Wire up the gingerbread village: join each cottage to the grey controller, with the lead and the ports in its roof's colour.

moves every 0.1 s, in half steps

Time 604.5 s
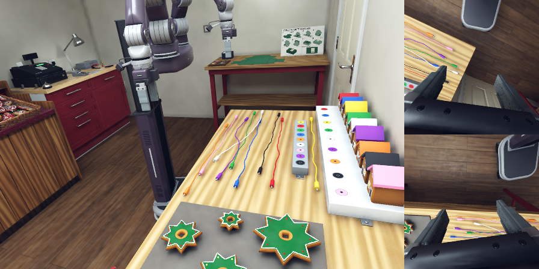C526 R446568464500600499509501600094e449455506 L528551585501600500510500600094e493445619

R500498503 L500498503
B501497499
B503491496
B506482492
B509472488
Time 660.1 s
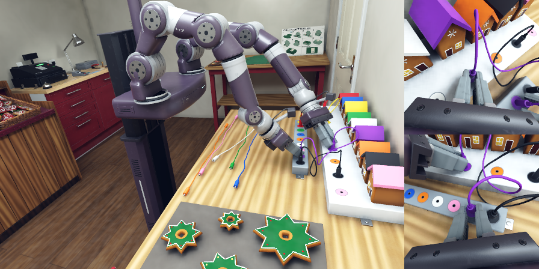C526 R572616438571570506510499401022e505511443 L601612441531571436410500457022e543523507

hold
hold
R495490503 L493488505
R483464501499500502500 L489462517503502497500
R473438498495498503500 L485434527506504492500
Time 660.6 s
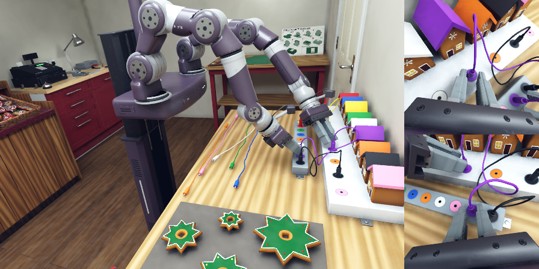C526 R570611438570571506510498401022e504508443 L600608443531571437409502458022e543520508

R473434498487494510500 L487428528514506483500
R479446500480490517500 L489440525521508476500
R484454500476488522500 L492450525525508474500
R486456498475488520500 L494452526526508472500
R484454500475488520500 L491452532528506474500
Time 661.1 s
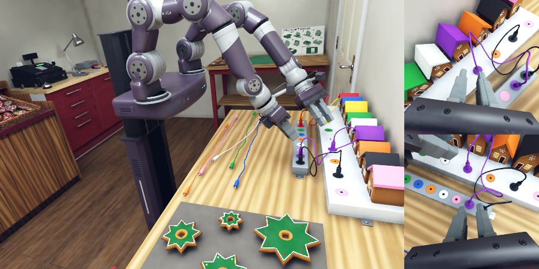C526 R565598437559581497520482404022e497493448 L598593450543574448410529467022e534504510

R482456503475488523500 L489452538529504475500
R479456503475490523500 L484454549532502478500
R479458503475490523500 L482460561535500480500
R478460505476490522500 L479466574537498484500
R474464506476490525500 L476472587537498487500
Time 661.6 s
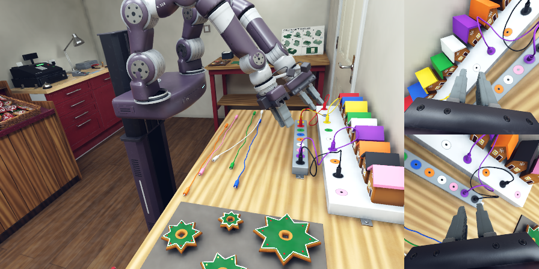C526 R560588438542589484534467412022e492484455 L594583464556577470417553479022e523493515

R469468508478492526500 L470478600538498493500
R465472510478492526500 L468484612539496497500
R460476510478492526500 L467494616538496501500
R454480514479490527500 L465500618536496504500
R447484516481490528500 L464506619535496506500
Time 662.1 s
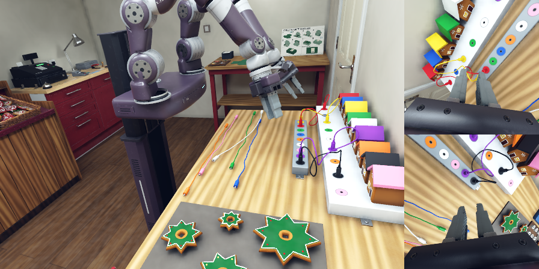C526 R550581440523592469550461422022e489478460 L586581493558582497418558496022e517482522

R443488517481492528500 L465510618535496509500
R436496519481492528500 L465514618533498510500
R432502521482492530500 L465518618532498512500
R427510524485492530500 L465522615532498514500
R423516526487492531500 L465524615534498516500
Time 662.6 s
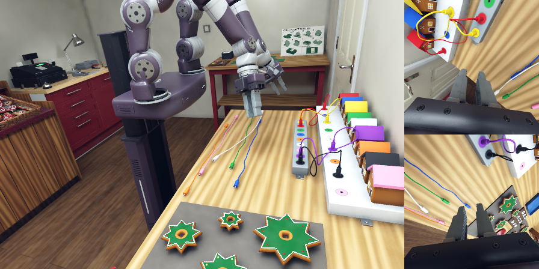C526 R533582446503590456565465433022e488476466 L578586522549584521413548510022e518478528

R420524526487490531500 L464528614533500517500
R417530526488490532500 L465532612533502517500
R414538527488490532500 L467538609534502519500
R417544526491490532500 L467542603534502521500
R424552524491490532500 L470546593534502521500
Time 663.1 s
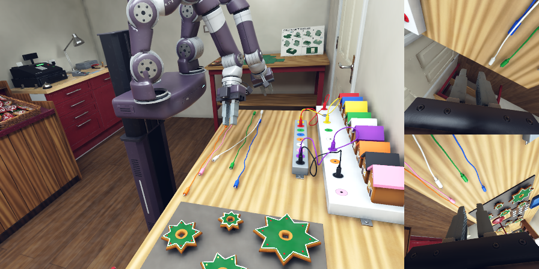C526 R513591453484582446579478443022e491481474 L570595550536582544407528523022e525483532

R428558523493490533500 L474548583534504521500
R439566519494488532500 L478550566533506520500
R450570515495488530500 L483552551532506522500
R467568508496488526500 L487550534528506519500
R480558504497490521500 L492542519524506515500
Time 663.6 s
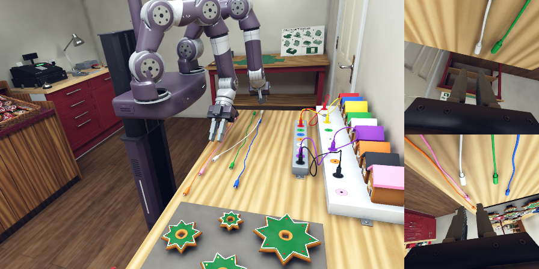C526 R500608457469572438588497453022e502498485 L567609563525573564405504532022e538498531

R490534502498494512500 L495524506513504509500
hold
R497500500
L496498499500500500500
hold
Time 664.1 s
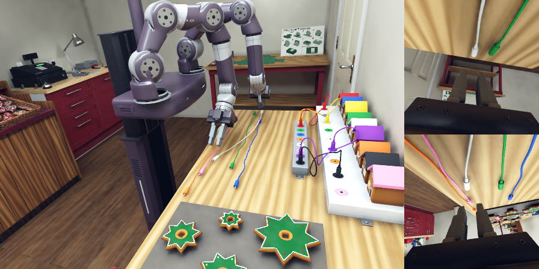C526 R500611457468571437589500454022e504503487 L566611564523571567406500533022e540503529

hold
hold
L497498500
R497498497 L497496500
hold
L498496499
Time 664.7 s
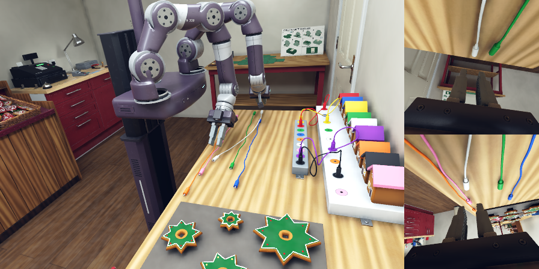C526 R500611457468571437589500454022e504503487 L567611564523571567406500533022e540503529

R498498499
hold
hold
R495532503500514500500 L496532502500498500500
R494564508500528500500 L495564503501494498500
R496566505500522503500 L497566503
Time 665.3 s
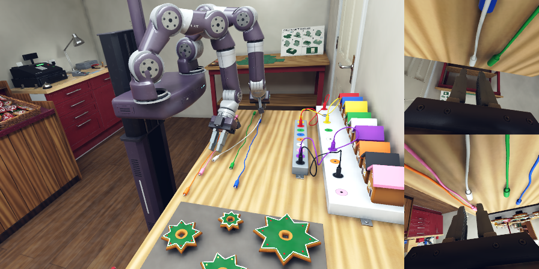C526 R499619458460570441583500444022e508509486 L566619564522570568405500531022e542509528

R499548502 L500546500
R496530502501500498500 L497528497
R494516500 L493516499
R497506500
R498502499 L497504500
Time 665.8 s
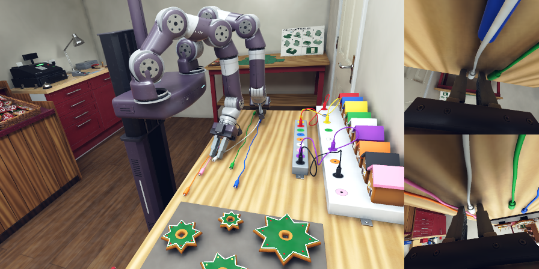C526 R499625458459571442582500443022e510516486 L567624564523570568405501531022e544516528

hold
R498502499500500500478 L497504500499500502478
hold
hold
hold
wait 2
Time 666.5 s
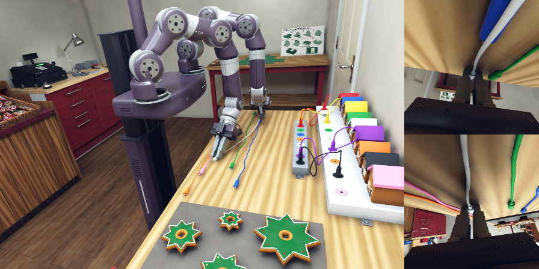C526 R499625458459570442582500443011e510517487 L567624564523570568405501531011e544516527

R506466500502502494500 L499472489491498498500
R518432500505504485500 L505442475484496491500
R527418499505506475500 L511428465477494483500
R531424498503508471500 L510436464474494481500
R539430497503508469500 L514444459470494480500
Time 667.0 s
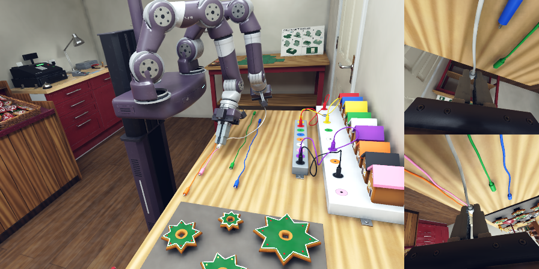C526 R506609458471579446578488439011e504500482 L569611557529578555405517526011e538501529

R547432498504508467500 L518448455468494478500
R552436500506508465500 L520450449468496478500
R557440498507506467500 L521450444467496480500
R561446497507504467500 L522452440467496480500
R567450499510504467500 L526454436467498480500
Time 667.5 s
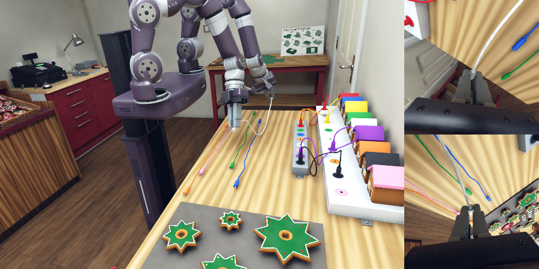C526 R521593457493588453568470433011e493483476 L575598543543584533410540514011e527487533

R571456500510504467500 L528456430466500481500
R574460500512504468500 L531458424465500483500
R577468500514502468500 L535462416465500483500
R577474500516502469500 L534466411463502484500
R577482500518502470500 L538468403462504486500
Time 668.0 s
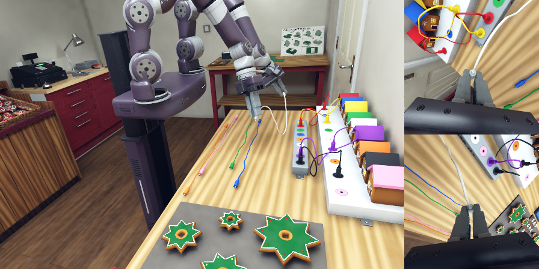C526 R541585457517592465556461427011e489478470 L583588521555583506417555499011e518482534

R577490500519502469500 L542474399462504489500
R577496500520502470500 L544482393461504493500
R574500500523502473500 L544488390461504496500
R570502502525502474500 L542494389462504499500
R567504502525502474500 L542498389461504503500
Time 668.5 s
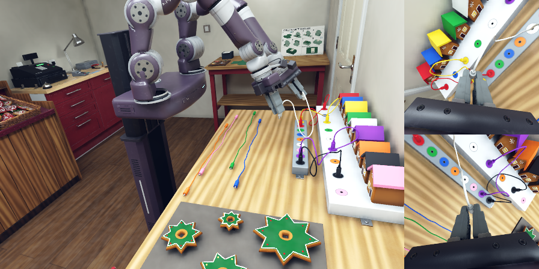C526 R561585457539590482545465418011e492480465 L595585493558579478418555482011e519489530

R561508502526502475500 L541502393462504507500
R556512503528504477500 L540504395463502513500
R548518502528504479500 L536508405464502517500
R543524502528504479500 L531514414466500518500
R534530503530506481500 L527522428468498522500
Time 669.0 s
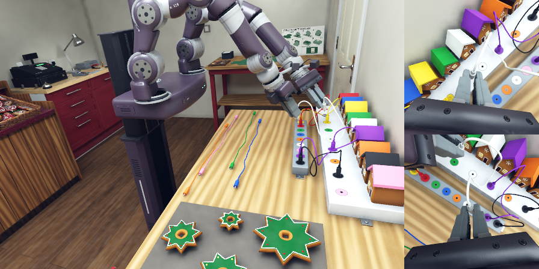C526 R575589457555583502536478409011e499485460 L604588469546575453412535468011e530498523

R526534504531506482500 L521528442469496524500
R517540504531508482500 L514534456471494525500
R512546505530508483500 L508540470472492526500
R503556503526508485500 L503548484475492526500
R497564503520506488500 L500556494481492523500
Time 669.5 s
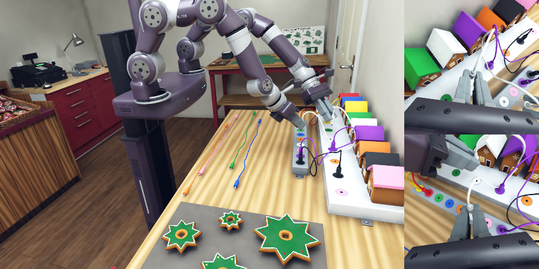C526 R579601458567572517528498404011e506497453 L607598459532572438409505459011e541510520

R497562503 L499560502488494514500
R496552502 L497554503
R496530502 L497532503
L496510502
hold
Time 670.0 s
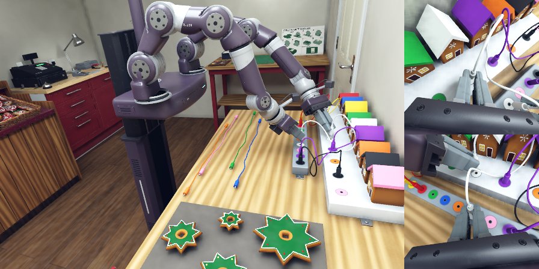C526 R579610458568571519527500404011e510506452 L607607460530571436410500457011e543520520

hold
R497508500504500498500 L500508503
R499518502505500497500 L503516503500500497500
R499522502 L502518501
R499520502 L499518502
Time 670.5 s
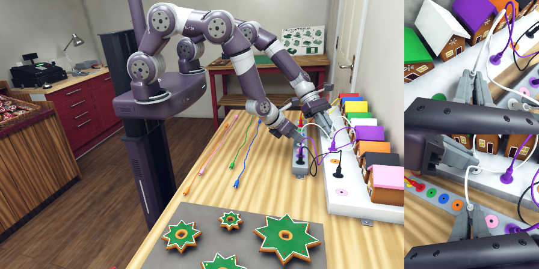C526 R579614458569569521527502404012e511510451 L608610460531570436410501457011e544523520

R497518500499500502500 L496518502502500501500
R494522500499500504500 L496524505504500501500
R493530499499500507500 L495530506507500504500
R493534499498500509500 L495536506
R493530499
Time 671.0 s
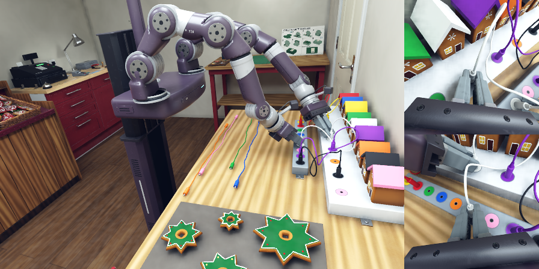C526 R579616458570569520527501404011e512513450 L607613460531570436410501457012e545526519

L495526506
hold
hold
R494512500499500507500 L497512503503500503500
R497500500502500504511 L499502502502500501510
R499498502 L499498502500500500500
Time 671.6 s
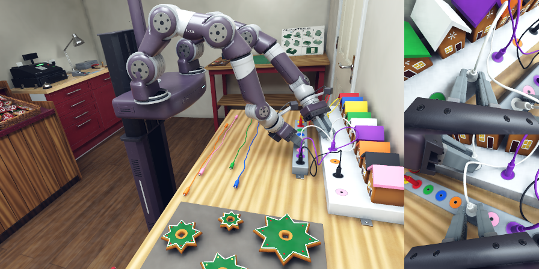C526 R579617458569569521527502404022e511513451 L608613460531570436410501457022e544526520

R502492501500502500500 L498494499500500500500
hold
R492490501 L495490503
R481462497496498502500 L490462515504502495500
R472432492492494503500 L486434525508504491500
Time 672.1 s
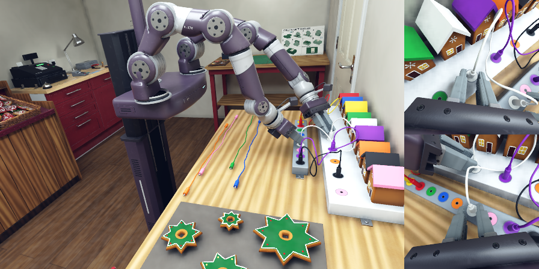C526 R577611457569570519527500404022e510509451 L607608462532571437409504458022e543522520

R471424491484490507500 L485426527514506483500
R475434492474488509500 L488438524521508476500
R481440492468486512500 L490446521526508472500
R482444490468486512500 L492450522528508474500
R481446489467486514500 L491450523529506472500
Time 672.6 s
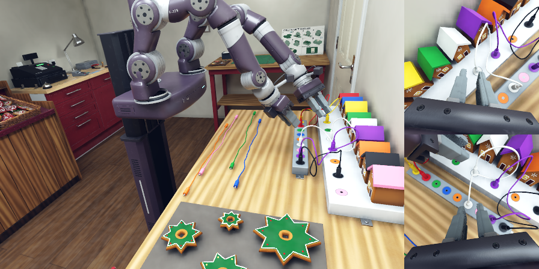C526 R571595455560579509539481410022e500491454 L605593467544574449411531467022e534506522

R476448488467486517500 L485452527531504473500
R472450484469488518500 L477454536534502479500
R469456481469490518500 L472458542535500480500
R464464477469490521500 L467464548537498484500
R460470473469492521500 L462472557539498488500
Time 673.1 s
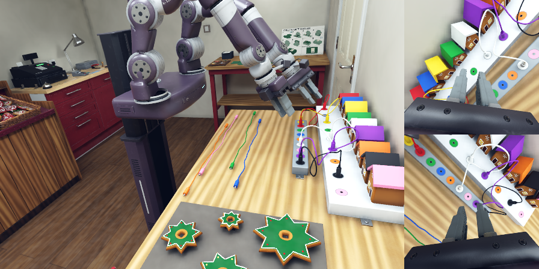C526 R563584450546588491552465422022e494479458 L598582477558577471418554480022e524492522

R454476468471492522500 L454480566541496495500
R448482466472492523500e483482504 L448488574541496498500
R442490463472492526500 L442496580541496504500
R440496462474492528500 L443504583542496507500
R437504460475492529500 L440512586541496511500
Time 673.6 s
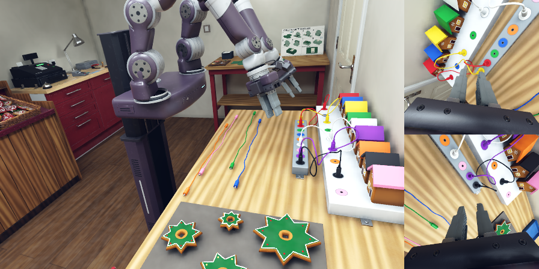C526 R550581440528592472566460436022e490474460 L585581497557582501418557498022e519479521

R434510457477492530500 L440518586539498512500e490490499
R431516454477492530500 L441522584540498515500
R428522455477492530500 L440526583538498517500
R428526455480492530500 L441530578537500518500
R431532454481492531500 L445536577536500520500
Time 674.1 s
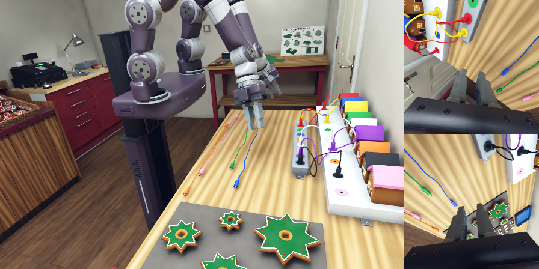C526 R532586429507590456580469448022e491475458 L570588517546584529411543515022e519478521

R434538457481492531500 L449540572537502521500
R439544461481490531500 L453542565536502523500
R443550465481490531500 L456546557534502521500
R448554469481490531500 L463548550534504521500
R457558474483490533500 L471552541533506523500
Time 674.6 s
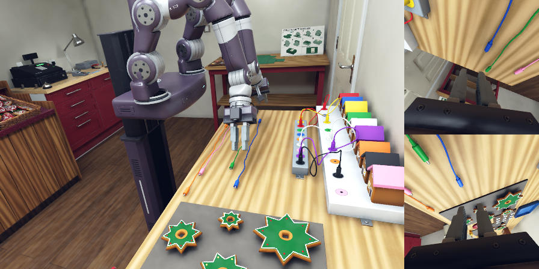C526 R518599419487581442590485459022e500486456 L560600532531578554406519528022e526487514

R466560479484488531500 L477554533532506522500
R478558486487490528500 L485550521527506521500
R487550494489492522500 L491542511523506517500
R493530499492494512500 L493524505
R496510502496496505500 L496508502503502503500
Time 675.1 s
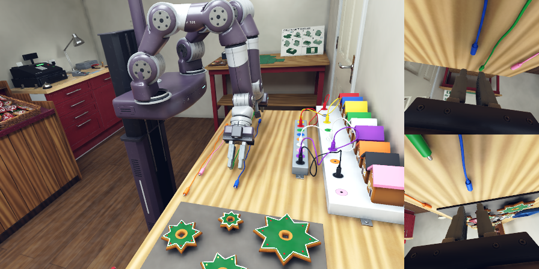C526 R514611416477571433594500467022e511503456 L557611536523571567406500533022e532503506

hold
hold
R500498500
hold
L502500501
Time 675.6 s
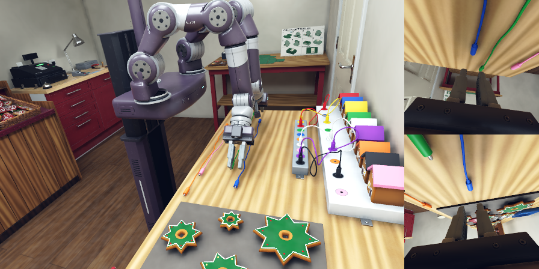C526 R514611416477571433594500467022e511503457 L557611536524571567406500534022e532503506

hold
hold
hold
R500532497 L498532496501500498500
R500562494 L500562494
R501566496 L498564496
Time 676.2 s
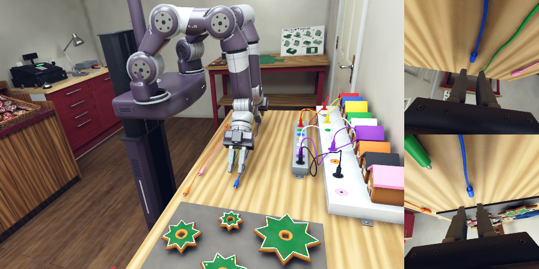C526 R514617415476570433594500467022e514509456 L558617535524570567406500533022e534509504

R501548498 L498546499
R499528502 L496530502
R496516502 L496516502
R497506503 L497506500
hold
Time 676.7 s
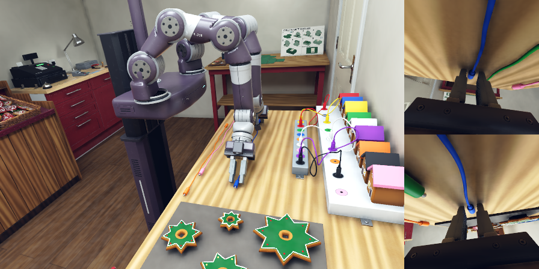C526 R514625415477570433594500467023e516516456 L558625535524570567406500533022e535516503

hold
R499502502503500500477 L500502500499500502478
hold
hold
hold
hold
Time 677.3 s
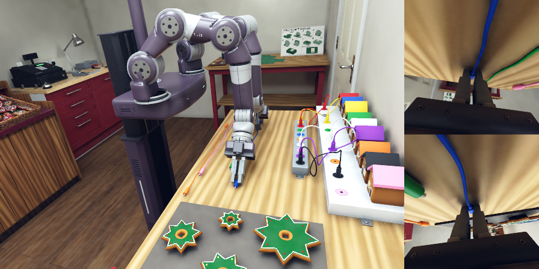C526 R515625415477571433594500467011e516516456 L558625535524570567406501533011e535516503

hold
R507466511504502493500 L506468500493498496500
R517432520507506485500 L515436497484494491500
R525418526512510476500 L522422495476490485500
R525426529515514470500 L524432497472490481500
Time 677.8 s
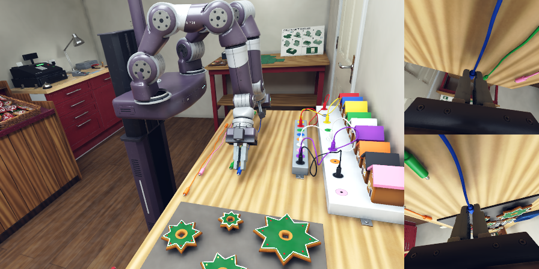C526 R519613419483577439592490462011e511503457 L562613534527577558405512528011e534504508

R534432531514514468500 L531438495469490481500
R541434535516514466500 L536442491466490481500
R544438540517512467500 L540446490466490481500
R547442543517512467500 L542448488466492481500
R552446547519512469500 L546450486466492481500
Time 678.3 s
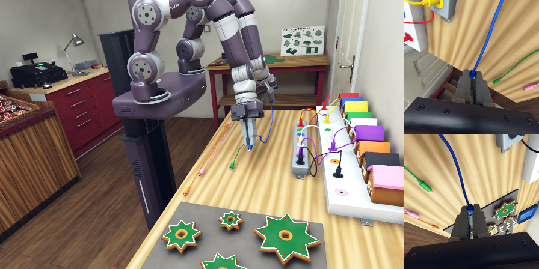C526 R530597429502588452581471449011e500485459 L572598531537586536407534514011e529486522

R557450551520512467500 L550452488465494483500
R561454555520512467500 L557456486463494484500
R564460557522510468500 L560460483465494486500
R567466560524510468500 L562464482464494487500
R570472560524510468500 L567468481462494489500
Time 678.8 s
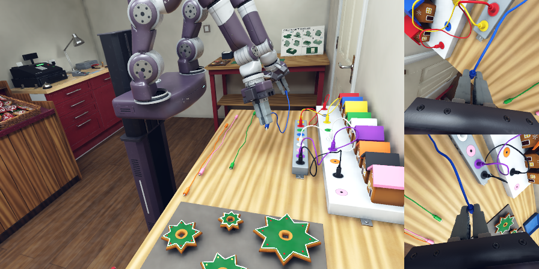C526 R547587444523592468565461435011e493477462 L587588527546588510412547495011e526479533

R572480561523510470500 L568476479461494490500
R572486564525510471500 L571482479461496490500
R573494565527510471500 L573490479461496493500
R572500564529510472500 L572496477460494497500
R569502561529510475500 L572500477460494500500
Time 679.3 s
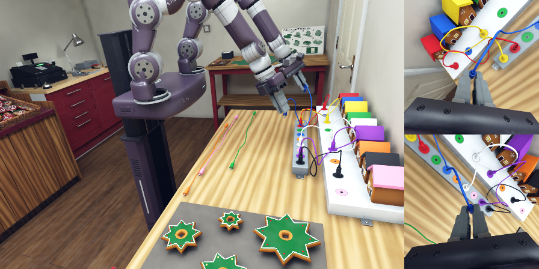C526 R566585460543589486549463421011e495480465 L606585522550585482415545474011e533482540

R566504559529512475500 L572500477460494500500
R563508556531512476500 L566504478462494504500
R557514554532512478500 L559510480461492509500
R549524547532514480500 L550520482463490513500
R540532539531514482500 L543528484464488514500
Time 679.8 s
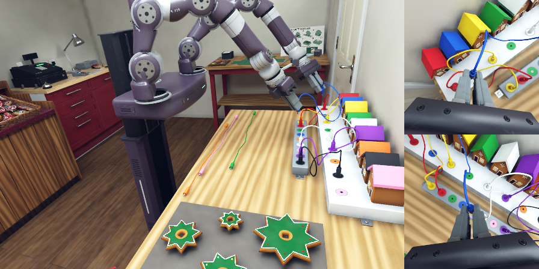C526 R581589474558581503533479408011e498491467 L622588517546578458414526456011e547492545

R531542529531516482500 L533536486466488515500
R522548521531516482500 L522542487466486515500
R510560513529516485500 L509550492469486515500
R500568506523514488500e485594493 L500560494476486513500e518544510
R496568499515508492500 L497562497485492508500
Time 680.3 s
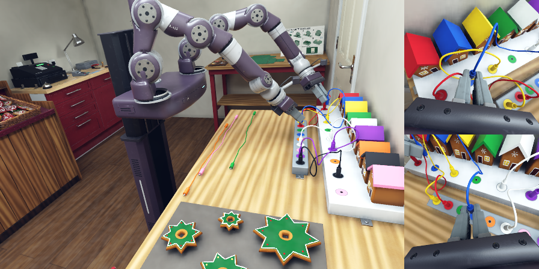C526 R586604478569572513519499402011e495513467 L627601515541571443418501442011e556507549

R497558497 L497556497
R494536498 L497536497
hold
hold
hold
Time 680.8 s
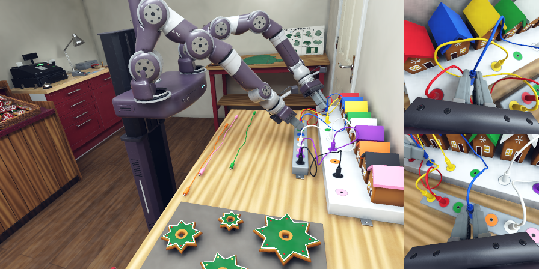C526 R585610478570571513518500402011e494522466 L627607515541571442418500442011e558514550

hold
hold
hold
L494498498
hold
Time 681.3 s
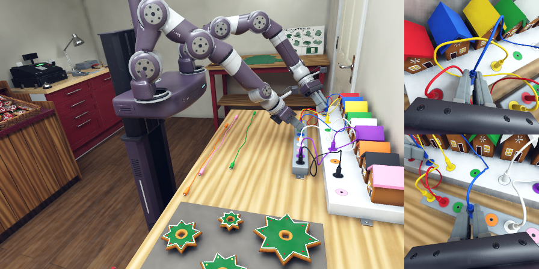C526 R585610478570571513518500402011e494522466 L626608515541571442418500442011e558514550

hold
R498498499
hold
L493500499
L484504500499500502500
L482508500
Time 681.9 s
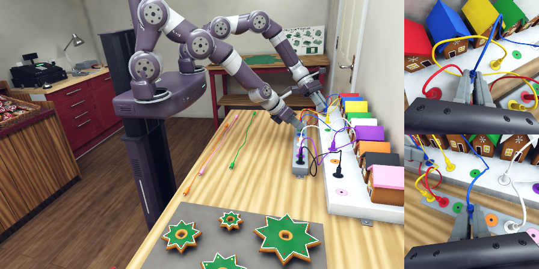C526 R585610478570571513518500402011e494522466 L625608515541571442418500442011e558514550

L488510498
L501508493
L515504486
L524500481
L524498481
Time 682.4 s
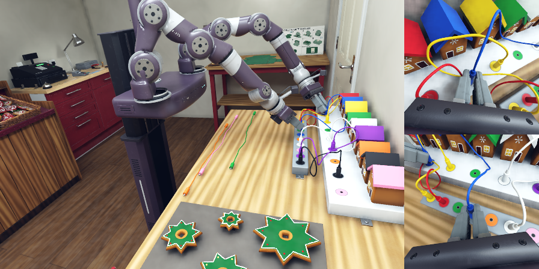C526 R585610478570571513518500402011e494522466 L627610513540571442418499442011e559517548

L515496492
L499490510
L487486521
L482488518
L484492510
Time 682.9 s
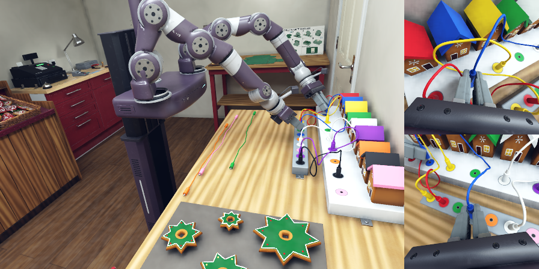C526 R585610478570571513518500402011e494522466 L627608515541570442418499442011e558516550

hold
L497496500
hold
hold
hold
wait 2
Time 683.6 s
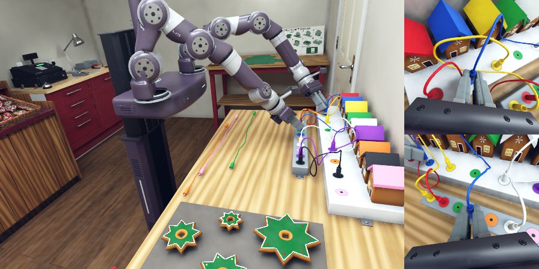C526 R585610478570571513518500402011e494522466 L627608515540571442418499442011e558515550

L496496499
hold
hold
hold
R498506499 L498506499491500492500
R501516498e514508502 L500512497482500484500
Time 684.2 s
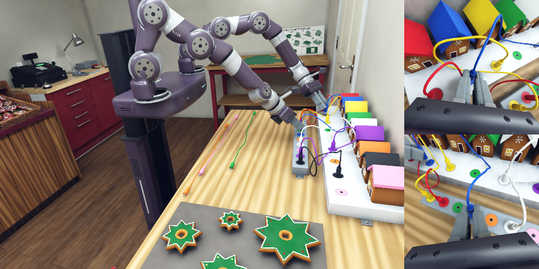C526 R586611478570571513519500402011e495522466 L626608515541569440418499442011e558516550

R500520500 L498516499485498487500
R498518499 L498516499
R496518499499500502500 L496518499500500500500
R493524496499500504500 L494524500504500501500
R493528496499500507500 L494532500506500505500
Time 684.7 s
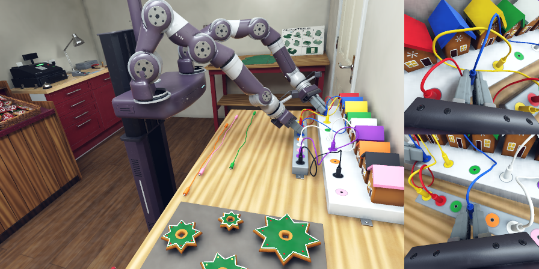C526 R586615478570570513519500402011e497525466 L627611515547561436419501442011e559521552

R491534498499500510500 L493538502508500506500
R496526499 L493534502
hold
hold
hold
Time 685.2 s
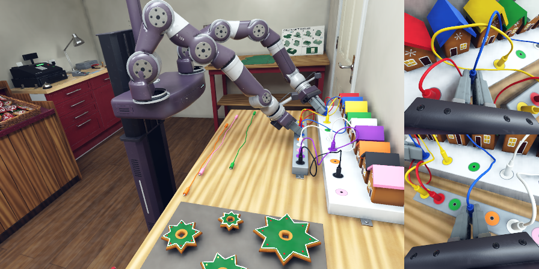C526 R585616478569571513519500402011e498526466 L627613515547561436419502442011e559523552

R498510499499502504500 L496514499502500507500
R500500500500502500511 L497502497499500504511
R500498500 L497498497
R500496500e507494498 L498496499502500501500
Re507492498
